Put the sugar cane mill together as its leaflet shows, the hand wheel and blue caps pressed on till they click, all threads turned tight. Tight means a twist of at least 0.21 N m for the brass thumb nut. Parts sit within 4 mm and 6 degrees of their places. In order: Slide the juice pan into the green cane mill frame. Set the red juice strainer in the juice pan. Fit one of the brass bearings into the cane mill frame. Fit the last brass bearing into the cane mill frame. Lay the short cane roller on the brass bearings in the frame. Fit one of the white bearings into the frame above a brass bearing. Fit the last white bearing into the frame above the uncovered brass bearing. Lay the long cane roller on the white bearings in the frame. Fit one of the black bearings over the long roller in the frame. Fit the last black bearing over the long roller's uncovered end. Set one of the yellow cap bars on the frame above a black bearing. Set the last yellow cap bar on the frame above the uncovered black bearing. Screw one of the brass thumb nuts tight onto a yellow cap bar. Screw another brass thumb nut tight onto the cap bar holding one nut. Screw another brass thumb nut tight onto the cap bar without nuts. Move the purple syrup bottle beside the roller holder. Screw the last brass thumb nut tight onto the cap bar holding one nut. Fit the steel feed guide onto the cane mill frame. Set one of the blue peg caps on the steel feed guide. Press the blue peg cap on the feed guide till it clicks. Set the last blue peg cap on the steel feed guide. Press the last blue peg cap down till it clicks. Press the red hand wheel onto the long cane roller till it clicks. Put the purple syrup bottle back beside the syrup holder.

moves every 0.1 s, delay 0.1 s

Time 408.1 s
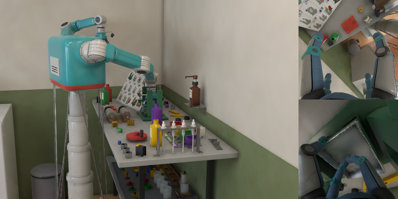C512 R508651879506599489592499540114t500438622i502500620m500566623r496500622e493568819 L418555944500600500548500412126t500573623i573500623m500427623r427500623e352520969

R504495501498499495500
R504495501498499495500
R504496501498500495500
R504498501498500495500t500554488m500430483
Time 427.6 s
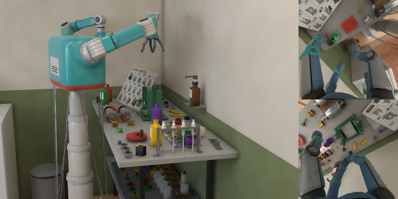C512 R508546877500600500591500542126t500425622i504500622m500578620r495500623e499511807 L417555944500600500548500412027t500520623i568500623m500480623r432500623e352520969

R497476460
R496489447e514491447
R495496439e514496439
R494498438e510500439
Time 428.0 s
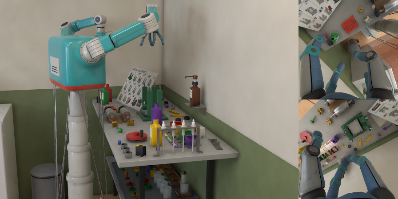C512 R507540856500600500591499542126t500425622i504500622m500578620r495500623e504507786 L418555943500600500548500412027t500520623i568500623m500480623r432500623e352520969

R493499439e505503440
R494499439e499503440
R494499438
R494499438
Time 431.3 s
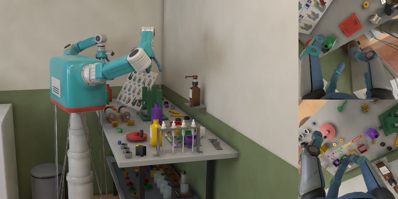C512 R502574790500600500591500542126t500425622i504500622m500578620r495500623e492554726 L418590944500600500548500412027t500520623i568500623m500480623r432500623e357564973

hold
L499499499
hold
hold
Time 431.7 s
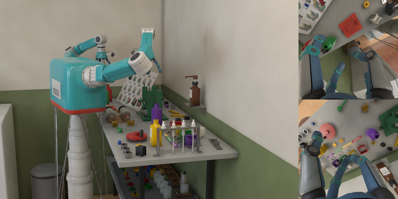C512 R502575790500600500591500542126t500425622i504500622m500578620r495500623e493555726 L417590943500600500548500412027t500520623i568500623m500480623r432500623e358565973

L501509498500507500500e498499499
L502520497500516500500e495500499
L504534495500527500500
L507548493500537500500
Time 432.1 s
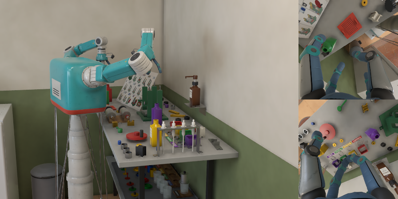C512 R502575790500600500591500542126t500425622i504500622m500578620r495500623e493555726 L418596943500600500533500406027t500520623i568500623m500480623r432500623e357567973

R500499500 L509557492500544500500
L510558492499546499500
L509558491499547499500
L509558491500547499500
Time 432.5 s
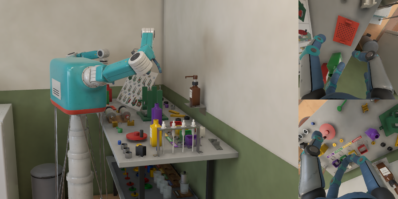C512 R502575790500600500591500542126t500425622i504500622m500578620r495500623e493555726 L423621940500600500470500405027t500520623i568500623m500480623r432500623e361582974

L509557492500545499500
L509552493500541499500
L506539494500532499500
L504525496500521500500
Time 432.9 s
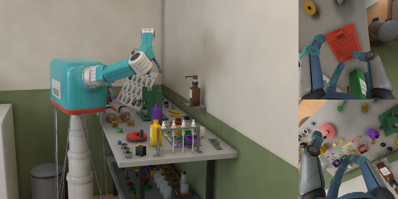C512 R502575790500600500591500542126t500425622i504500622m500578620r495500623e493555726 L427645936500600500419500442027t500520623i568500623m500480623r432500623e364596973

L501512498500511500500
L500503499
hold
hold
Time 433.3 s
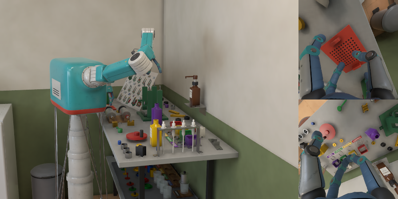C512 R502575790500600500591500542126t500425622i504500622m500578620r495500623e493555726 L427650936500600500411500454027t500520623i568500623m500480623r432500623e365598973

hold
hold
L500498500
hold
hold
L500499500
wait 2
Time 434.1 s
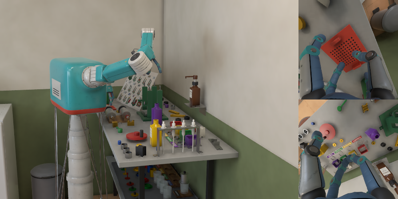C512 R502575790500600500591500542126t500425622i504500622m500578620r495500623e493555726 L428650936500600500411500454027t500520623i568500623m500480623r432500623e365598973

L500502502
L501505503
L502511503
L502514502
L500513501
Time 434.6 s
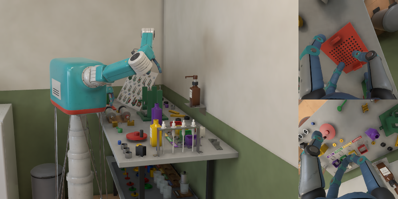C512 R502575790500600500591500542126t500425622i504500622m500578620r495500623e493555726 L428654937500600500411500454027t500520623i568500623m500480623r432500623e365600972

L499509500
L499504500
hold
L500499500
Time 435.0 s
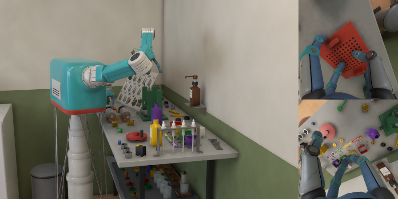C512 R502575790500600500591500542126t500425622i504500622m500578620r495500623e493555726 L428657937500600500411500454027t500520623i568500623m500480623r432500623e364602972

hold
Li493500500r507500500
Li489500501r511500501
Li489500501r511500501
Li489500500r511500500
Li489500499r510500499
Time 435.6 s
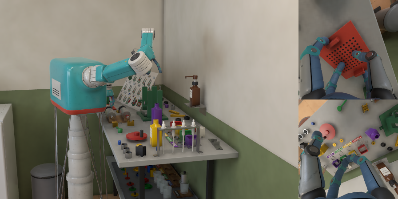C512 R502575790500600500591500542126t500425622i504500622m500578620r495500623e493555726 L429657938500600500411500454027t500520623i559500624m500480623r442500624e365602972

Li488500499r511500499
Li485500500r515500500
Li481500500r519500500
Lt500499500i478500500r521500500
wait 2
L500495500
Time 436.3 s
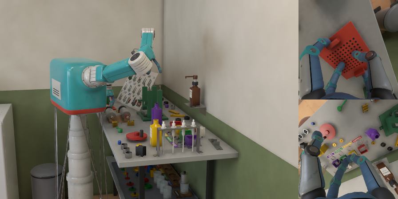C512 R502575790500600500591500542126t500425622i504500622m500578620r495500623e493555726 L429657937500600500411500454026t500519623i556500623m500480623r443500623e365602972

L499491500
L499485500
L499482500
L500484500
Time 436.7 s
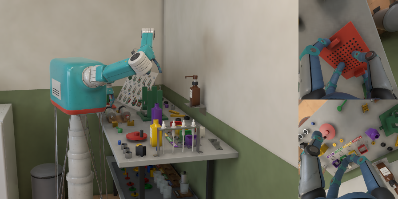C512 R502575790500600500591500542126t500425622i504500622m500578620r495500623e493555726 L428652938500600500411500454026t500519623i556500623m500480623r443500623e365599972

L500488499
hold
L499497500
hold
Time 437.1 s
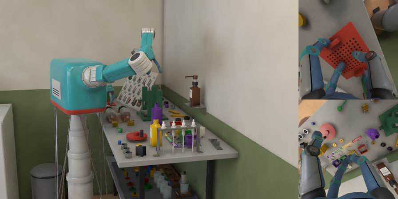C512 R502575790500600500591500542126t500425622i504500622m500578620r495500623e493555726 L428649938500600500411500454026t500519623i556500623m500480623r443500623e365597973

hold
L500490500
L500478500
L499462500
L499449500
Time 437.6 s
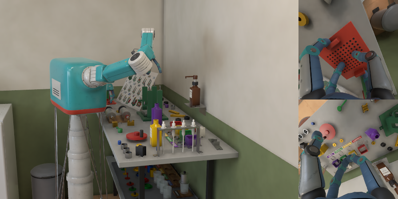C512 R502575790500600500591500542126t500425622i504500622m500578620r495500623e493555726 L429643938500600500411500454026t500519623i556500623m500480623r443500623e366593974

L500441500501500500500
L500438500e508466503
L499437500e506458502
L499438500e504452498
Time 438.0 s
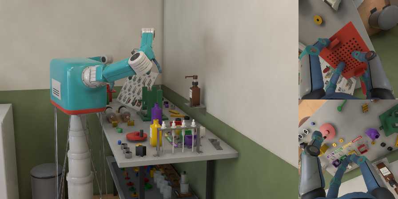C512 R502575790500600500591500542126t500425622i504500622m500578620r495500623e493555726 L429618938500600500411500454026t500519623i556500623m500480623r443500623e368578975

L501439499e504453496
L504442498500498501500e507459495
L513453491500493501500e521469494
L524467483500487500500e533475492
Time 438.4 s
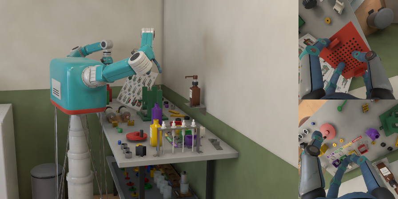C512 R502575790500600500591500542126t500425622i504500622m500578620r495500623e493555726 L430593937500600500413500452026t500519623i556500623m500480623r443500623e373560973

L537482474500481500500e545479489
L545493467500476500500e552480484
L549498464501474499500e556486480
L550499464501473499500e556491476
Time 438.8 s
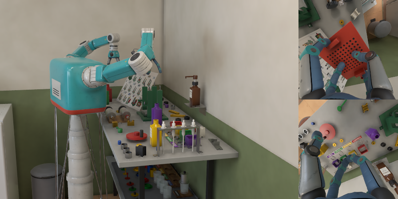C512 R502575790500600500591500542126t500425622i504500622m500578620r495500623e493555726 L446586925499600500431500428026t500519623i556500623m500480623r443500623e394552966

L550499464500473499500e554492471
L550499463500473499500
L550499463500473499500
L550498463500473499500
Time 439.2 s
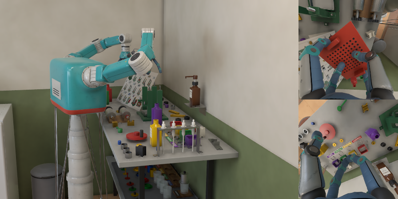C512 R502575790500600500591500542126t500425622i504500622m500578620r495500623e493555726 L471586907500600500470500405026t500519623i556500623m500480623r443500623e417549952

L549498464500474499500
L549499464500474499500
L550499464500474499500
L550500465500474499500
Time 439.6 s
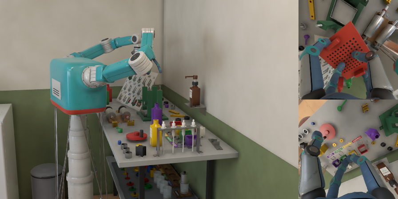C512 R502575790500600500591500542126t500425622i504500622m500578620r495500623e493555726 L490587894499600501504501400026t500519623i556500623m500480623r443500623e434548930

L544506468500477499500
L535516474500481499500
L521533485500488499500
L510547493500495499500
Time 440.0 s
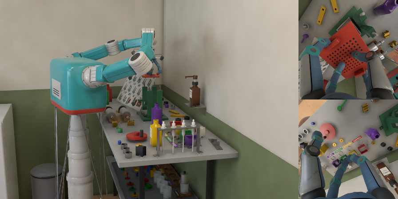C512 R502575790500600500591500542126t500425622i504500622m500578620r495500623e493555726 L508595880499600501536501407026t500519623i556500623m500480623r443500623e443553910

L503556499500498499500
L500558499
L498560499
L498558499
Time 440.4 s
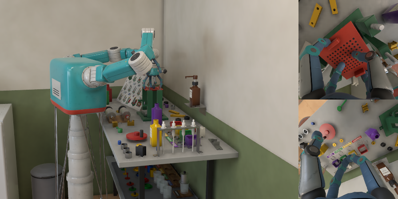C512 R502575790500600500591500542126t500425622i504500622m500578620r495500623e493555726 L509617880500600501538501407026t500519623i556500623m500480623r443500623e445566913

L498558500
L499553500
L499541499
L499526499
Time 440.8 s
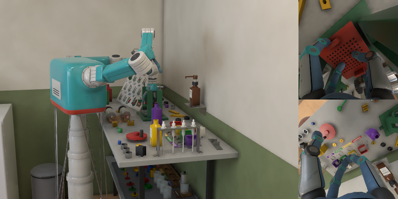C512 R502575790500600500591500542126t500425622i504500622m500578620r495500623e493555726 L509641880500600501538501407026t500519623i556500623m500480623r443500623e446578913

L499511499
L500502500
hold
L499498500
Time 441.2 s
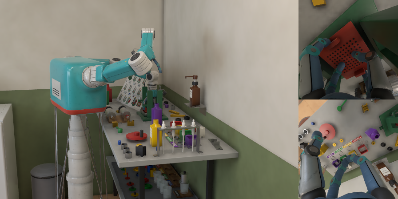C512 R502575790500600500591500542126t500425622i504500622m500578620r495500623e493555726 L509647880500600501538501407026t500519623i556500623m500480623r443500623e446580912

hold
L498498500499501500500
L497499500
L497502500499500500500
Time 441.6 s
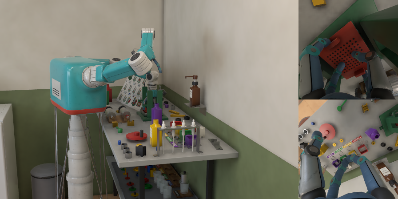C512 R502575790500600500591500542126t500425622i504500622m500578620r495500623e493555726 L509646880500600501537500407026t500519623i556500623m500480623r443500623e445580914

L498504500499500500500
L499504499
L499503499
L499502499
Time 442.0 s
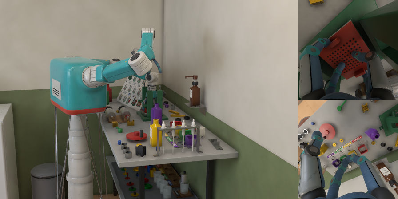C512 R502575790500600500591500542126t500425622i504500622m500578620r495500623e493555726 L508649880500600500537499407026t500519623i556500623m500480623r443500623e445582914

L499500500t500501500
hold
Lt500502500m500499501
Lt500501500i505500500r495500500
Li510500500m500499502r491500500
Lt500499500i510500499r491500500
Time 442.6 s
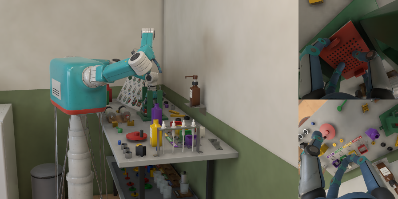C512 R502575790500600500591500542126t500425622i504500622m500578620r495500623e493555726 L508649880501600500537500407027t500521623i560500623m500481623r440500623e445582914

Li509500499m500498502r491500499
Li501500500m500497502r497500500
Li498500500m500496501r500500501
Lm500495501r502500500
Li497500500m500494500r502500500
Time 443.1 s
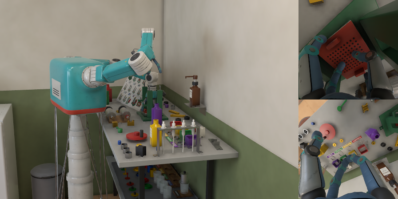C512 R502575790500600500591500542126t500425622i504500622m500578620r495500623e493555726 L508649880500600500537500407026t500520623i564500623m500481623r434500623e445582914

Lm500494500
Lm500494501
hold
Lt500501500m500497502
L499500500m500499502
L499499500m500501503
L499493500m500503502
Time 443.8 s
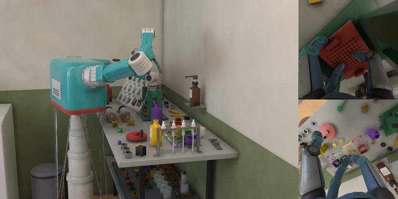C512 R502575790500600500591500542126t500425622i504500622m500578620r495500623e493555726 L508649880500600500537500407028t500520623i563500623m500479623r435500623e445582914

L499486500m500503502
L500482500m500502500
L499482499t500499500i501500500m500500498r499500500
L499488499
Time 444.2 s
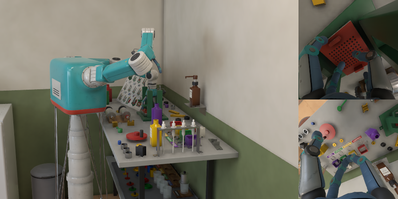C512 R502575790500600500591500542126t500425622i504500622m500578620r495500623e493555726 L508643880500600499537499407026t500520623i563500623m500481625r435500623e445578915

hold
hold
Li501500500
hold
hold
